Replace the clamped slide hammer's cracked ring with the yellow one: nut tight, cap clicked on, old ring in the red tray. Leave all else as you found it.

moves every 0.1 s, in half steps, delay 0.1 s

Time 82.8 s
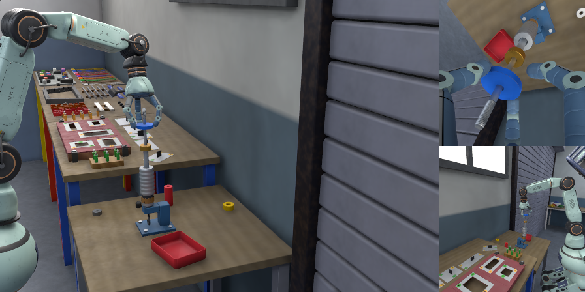C517 R440595633513594469563517576055t500462647i526514645m468520647e367522598

R498406502
R490438505500500500500
R479468509502500500500
R463504516504500502500
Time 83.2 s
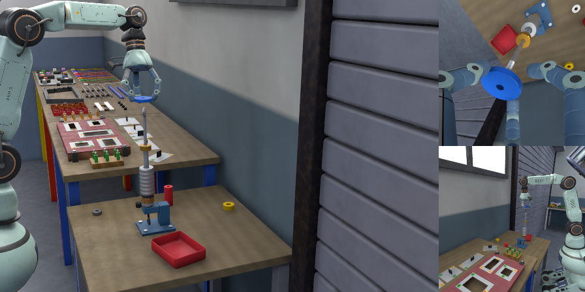C517 R439576633513594469563517576055t500462647i526514645m468520647e365521597

R449536521506500504500
R442566522508500504500
R445584521510500505500
R453596517510500505500m506491498
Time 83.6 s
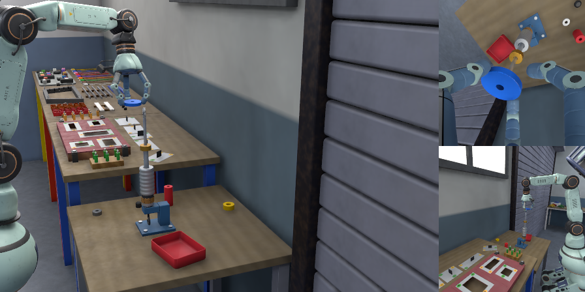C517 R429582637511596473563515577055t500462647i526514645m468520647e361520594

R463598516512500505500
R471602512512500505500
R473606508510500505500
R477604509510500503500
